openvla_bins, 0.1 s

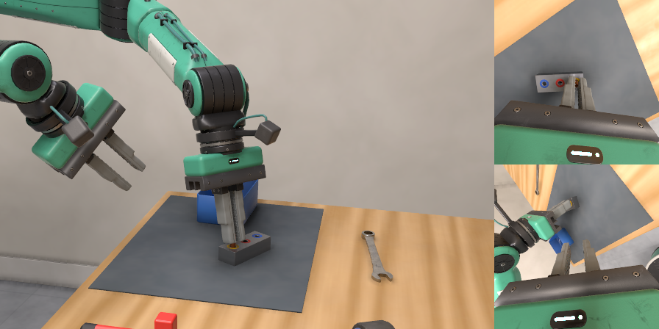R -159 11 921, 53 56 64, -56 80 -24, 22. L -20 100 1002, 13 99 9, -78 15 -60, 7. Camera 424, 3 -96 -28

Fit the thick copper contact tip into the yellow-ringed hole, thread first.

128 128 128 128 128 128 50 128 130 128 128 128 128 1
